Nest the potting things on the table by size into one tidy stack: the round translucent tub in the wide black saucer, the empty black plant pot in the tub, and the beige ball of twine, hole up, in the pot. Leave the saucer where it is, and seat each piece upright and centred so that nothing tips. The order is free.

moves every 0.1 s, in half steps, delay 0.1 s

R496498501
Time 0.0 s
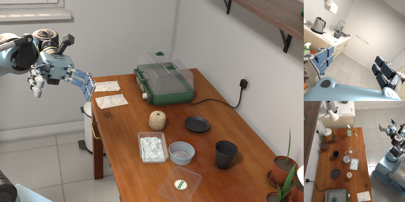C533 R457609426544507411416470456120

R504506511502498500500
R515516519504494503500
R527530531505488505500
R538544541507484505500
R548554550509480508500
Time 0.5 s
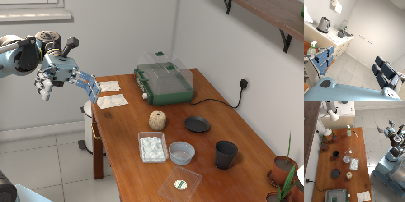C533 R463616432551512415420469448120

R556560556511478510500
R559564558513476510500
R559564560513474508500
R557564558513474508500
R557564558513476510500
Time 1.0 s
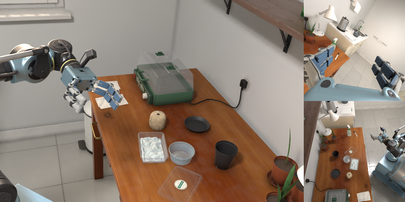C533 R479633447566524429436469430120

R559566558513476510500
R559564560513474510500
R557564560513474510500
R557564558513474510500
R559564558513476510500
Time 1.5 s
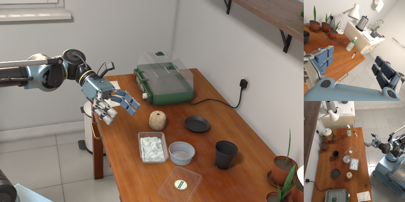C533 R495651463576537447455472415120

R559564558513476510500
R557564558513476508500
R557564558513478508500
R557564558511478508500
R557564558511480508500
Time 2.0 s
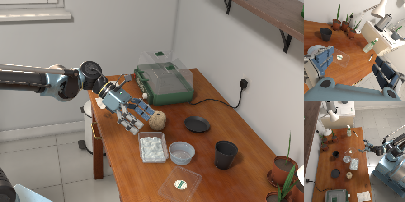C533 R512669478582547467475478406120

R557564558511480508500
R558566556511478510500
R556568554511476510500
R556568552513474510500
R555568549514472512500
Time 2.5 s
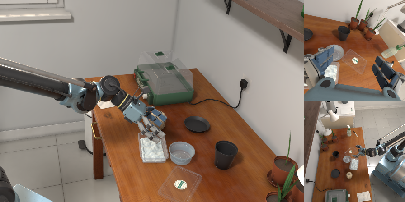C533 R527688493582556489496486401120

R553566545514472512500
R548562540514474510500
R543558535513476508500
R534548528509482508500
R525536520505488505500
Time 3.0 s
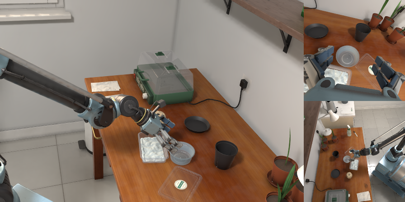C533 R540704503577563513518498402120

R514522512503492505500
R507510507
R501502504
hold
hold
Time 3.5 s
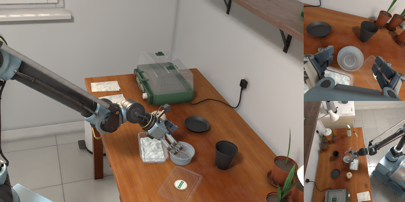C533 R542708505575564516522500402120

hold
hold
hold
R495496503
hold
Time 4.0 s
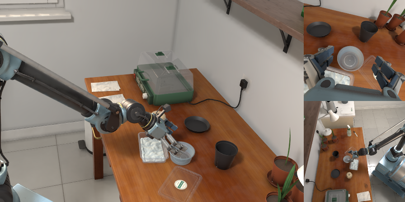C533 R542708505575564516522500402120

hold
R500500502
R505512507500498500500
R512528512
R518538513500498500500
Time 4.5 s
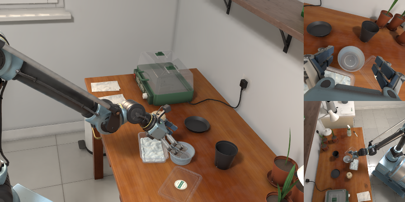C533 R544711506575564517522500403120

R520540511
R517536509
R513528506
R508516503
R504506503
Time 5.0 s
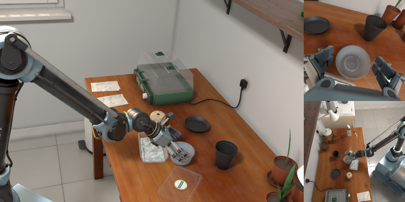C533 R548720508575564518523500403120

R500500502
hold
R498498502500500500481
hold
hold
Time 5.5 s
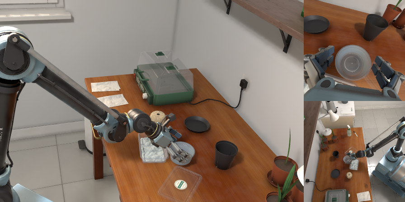C533 R548720508575564518523500403108

hold
hold
hold
R500480502
R501462504
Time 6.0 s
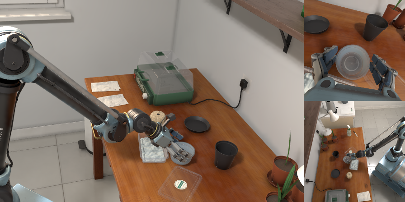C533 R549718508575564518523500403104

R507446521500498500500
R515440543
R524450567500494498500
R531466586500492498500
R537482595500492498500
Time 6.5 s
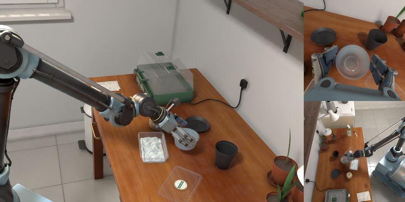C533 R554706521574564520527500404103

R537492597500494498500
R537498597502494498500
R535502597502492500500
R535504595500492500500
R535508593500494498500
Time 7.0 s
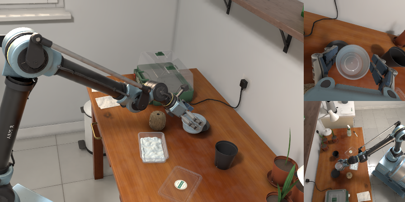C533 R564706548572564525532500405103

R533514584502494498500
R527516573502494500500
R518518552500494500500
R509520530
R504516513
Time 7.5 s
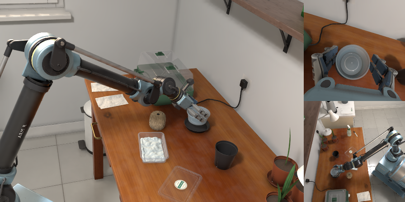C533 R571711564572564528536500407103

R499508506500498500500
R498502502
hold
hold
hold
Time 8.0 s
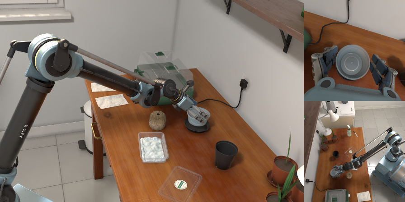C533 R571712565571564528537500407103

R498510502
R500524502
R499526504
R498522502
R498514502
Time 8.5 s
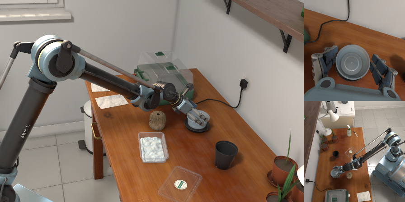C533 R571717565571564528537500407103

R498508502
R498504502
R498500500500500500516
R498498500
hold
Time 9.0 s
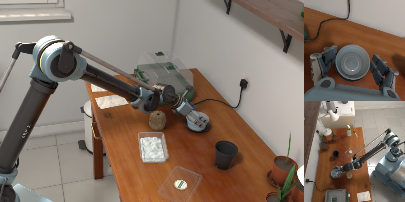C533 R571719565571564528537500407117

hold
hold
hold
R494480499
R488458496
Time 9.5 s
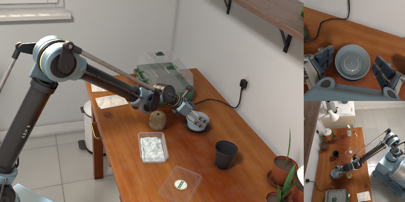C533 R571717565571564528537500407119

R484438483
R487426467500504498500
R498434439500508498500
R512450415500514498497
R522464400500514498500
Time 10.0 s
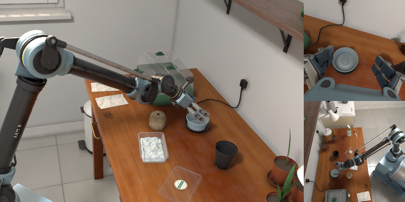C533 R570702552573564524532500405119

R525476397500514498497
R529484395500514498500
R529486397500512498500
R527488397500514498500
R527492397500514498500
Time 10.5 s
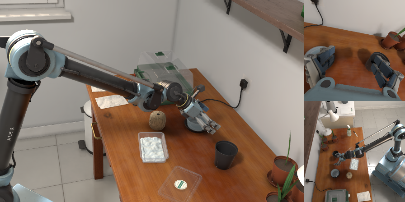C533 R578697524576563516520501402116

R526498403498514498497
R522502414498514498500
R517504436498512498500
R511504455498510498500
R506502475
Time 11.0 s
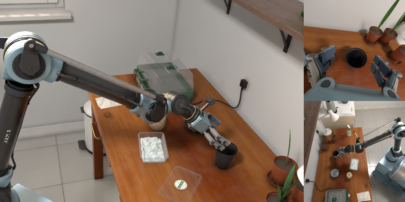C533 R584698503578562508510500400113

R502500490
R498500498500502500500
R498498500
hold
hold
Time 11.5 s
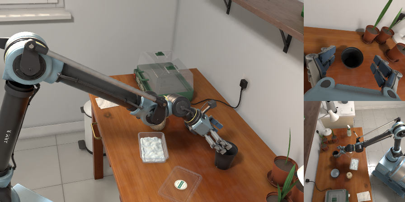C533 R584698501578562507509500400113

R508514503
R517532505
R525542506
R526544504
R524540504
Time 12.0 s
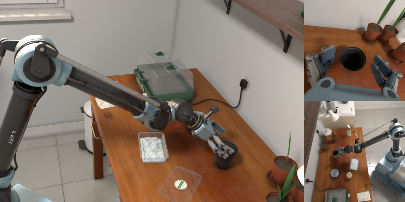C533 R590707502579561507509500400113

R516532503
R510518502
R506508501
hold
hold
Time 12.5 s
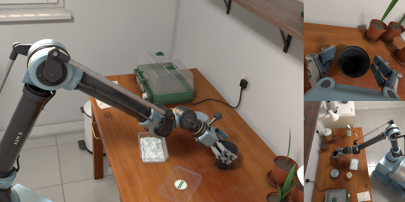C533 R593712502579562507509500400113

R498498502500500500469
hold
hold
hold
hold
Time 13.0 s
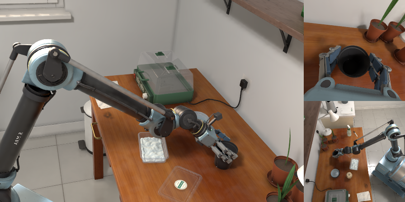C533 R593712502579562507509500400087

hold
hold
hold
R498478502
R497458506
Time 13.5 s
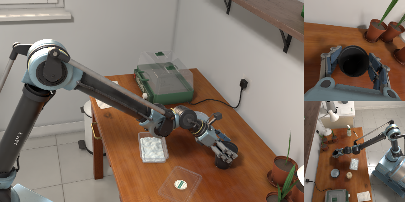C533 R593711502578562507509500400084

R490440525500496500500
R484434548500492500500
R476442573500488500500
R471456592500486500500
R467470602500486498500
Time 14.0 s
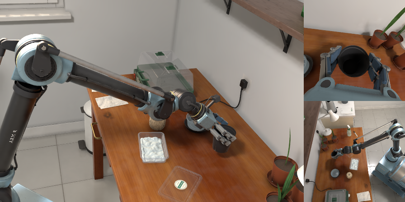C533 R588696517577562513516500401085

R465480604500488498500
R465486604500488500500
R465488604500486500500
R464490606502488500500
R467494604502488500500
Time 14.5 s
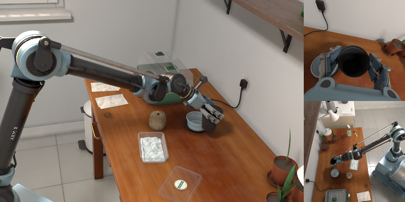C533 R579692545576562521527500404086

R470500596500488500500
R472506585500486500500
R478512563500488500500
R485516540502492500500
R493514519502496500500
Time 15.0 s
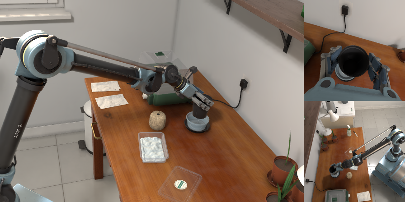C533 R572695564573562528536500407084

R497510508
R498504502500498500500
hold
hold
hold
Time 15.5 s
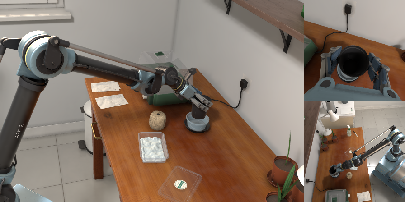C533 R572696565573562529537500407084

R498512502
R498530502
R498542502
R498546502
R498540502
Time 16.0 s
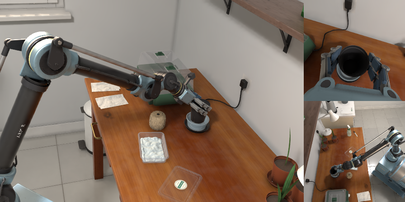C533 R572705565573562530537500407084

R498530502
R498518502
R498510502
R498504500
R498500500500500500521
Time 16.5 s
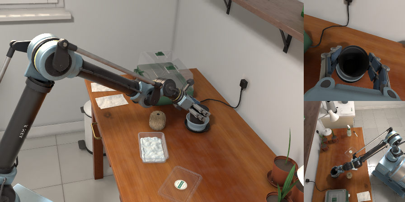C533 R572710565573562530537500407084

hold
hold
hold
hold
hold
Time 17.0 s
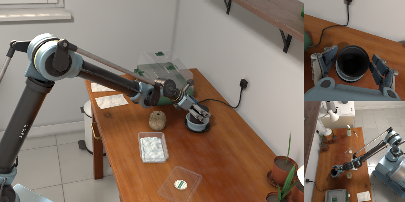C533 R572710565573562530537500407105

R494480501
R486456498
R475434494
R461424492500500500497
R433440489498496500500
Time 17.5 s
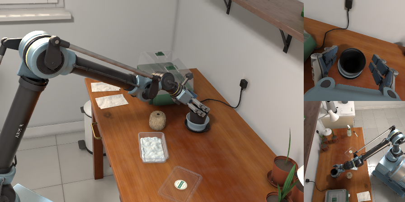C533 R567698564573562530537501407105

R407464487498494500500
R393488485500494500500
R391504486500494502500
R390514488500494502500
R390518488500494502497
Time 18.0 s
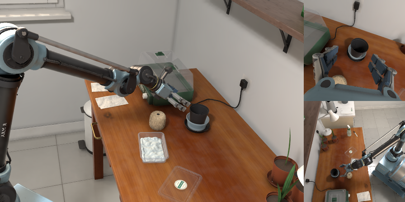C533 R540695559571562533542500409102

R397518487500492502500
R409518489498492502500
R430514493498494502500
R450512496500496502500
R470508497
